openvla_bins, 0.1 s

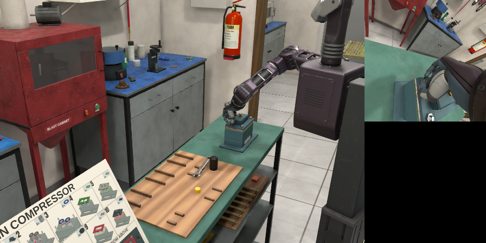R 214 10 1666, 0 92 38, -38 -35 85, 7, tips 15 25 91, 15 53 92, 6 37 61, -8 33 53, -18 34 47. Base. Camera 775, 0 -92 -39

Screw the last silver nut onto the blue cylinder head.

127 128 127 129 128 128 22 128 128 128 128 128 128 128 128 128 128 128 128 128 128 129 128 128 128
